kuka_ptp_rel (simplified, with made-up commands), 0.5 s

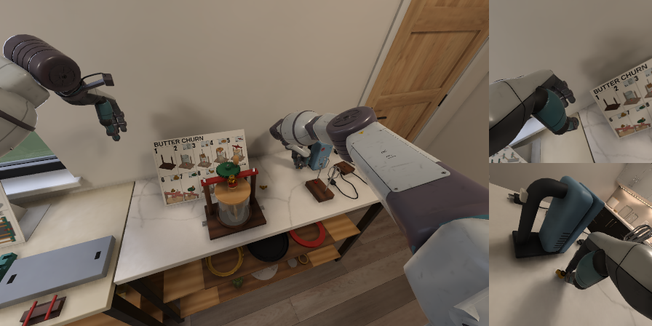R joints 96 31 -125 41 91 -95 144, 760 -553 30, -6 -7 -100, -70 -71 9, 0, tips 21 48 153, 26 66 155, 9 54 82. L joints 88 46 -58 101 56 -88 47, 773 225 380, 0 0 -100, -100 -3 0, 36, tips 21 -30 153, 34 -86 155, 9 -86 154. Torso joints 548. Base. Head -18 40. Camera 138 -26 677, 73 -24 -64, -31 -95 0

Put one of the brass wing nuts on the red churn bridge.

R: PTP_REL {A1 7.14, A2 4.24, A3 -2.12, A4 14.23, A5 -3.03, A6 -0.04, A7 1.55}
R: GRIP(0.5)
R: SET_middle({middle_x 0.0, middle_y 1.1, middle_z -0.9})
L: PTP_REL {A1 0.02, A2 -0.01, A3 0.02, A4 -0.07, A5 0.02, A6 0.03, A7 -0.05}
L: GRIP(35.9)
